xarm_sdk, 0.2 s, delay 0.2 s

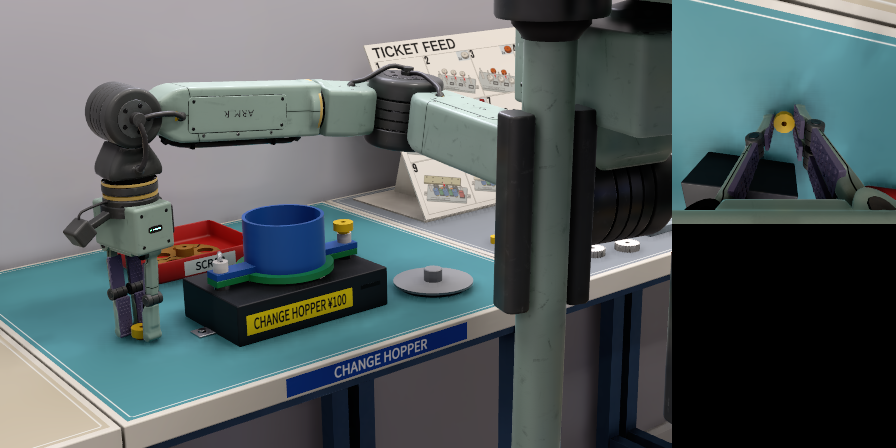R 534 419 21, 0 0 -100, 90 44 0, 24. Base. Camera -683 594 479, 91 -31 -28, -34 -94 -3
arm.set_servo_cartesian([533.8, 418.5, 20.8, 180.0, 0.1, 116.3])
arm.set_gripper_position(171)
base.move(0.0, 0.0, 0.0)

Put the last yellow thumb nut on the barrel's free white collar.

arm.set_servo_cartesian([533.7, 418.5, 23.8, 180.0, 0.1, 116.3])
arm.set_gripper_position(3)
